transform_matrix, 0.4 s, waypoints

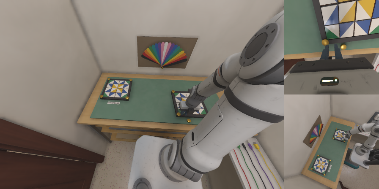R 349 -74 74, 0 0 -100, 9 -100 0, 18. Base. Camera -2 162 672, 61 10 -78, 16 -99 0
matrix: 0.996 0.090 0.004 0.349 0.090 -0.996 0.002 -0.074 0.004 -0.001 -1.000 0.074; gripper: 0.018
base: 0.000 0.000 0.000

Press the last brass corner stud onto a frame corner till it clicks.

matrix: 0.996 0.089 -0.004 0.326 0.089 -0.996 0.003 -0.125 -0.003 -0.004 -1.000 0.061; gripper: 0.037
